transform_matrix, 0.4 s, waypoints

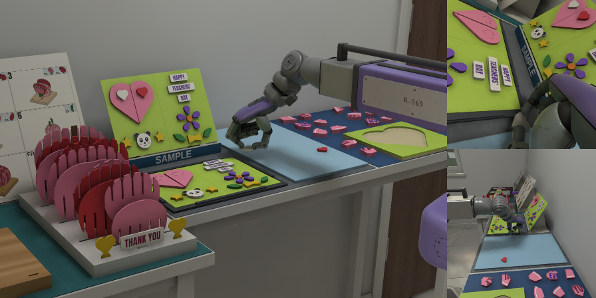R 683 -53 21, 0 0 -100, 84 54 0, 2, tips 18 31 104, 18 63 105, 7 33 74, -8 29 67, -17 31 59. Base. Camera -303 1308 601, 58 -75 -33, -78 -62 2
matrix: -0.544 0.839 -0.003 0.683 0.839 0.544 -0.001 -0.053 0.000 -0.003 -1.000 0.021; gripper: 0.002; thumb: 0.018 0.031 0.104; index: 0.018 0.063 0.105; middle: 0.007 0.033 0.074; ring: -0.008 0.029 0.067; little: -0.017 0.031 0.059
base: 0.000 0.000 0.000

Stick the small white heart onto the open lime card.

matrix: -0.552 0.834 -0.003 0.708 0.834 0.552 -0.005 0.050 -0.002 -0.006 -1.000 0.024; gripper: 0.000; thumb: 0.018 0.036 0.102; index: 0.019 0.060 0.103; ring: -0.008 0.029 0.065; little: -0.016 0.031 0.060
